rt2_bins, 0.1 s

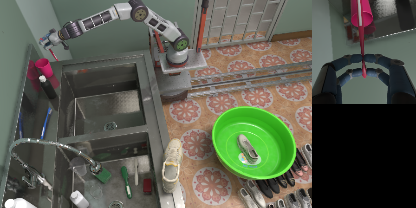R 413 -860 1161, -25 -87 -44, 94 -32 11, 2, tips 19 -10 130, 18 8 130, -18 12 130, -18 -11 130. Base. Camera 1707 -375 2147, -59 8 -80, 17 99 -2

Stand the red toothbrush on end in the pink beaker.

0 127 111 129 123 134 135 255 128 128 128 128 128 128 128 128 128 128 128 128 128 128 128
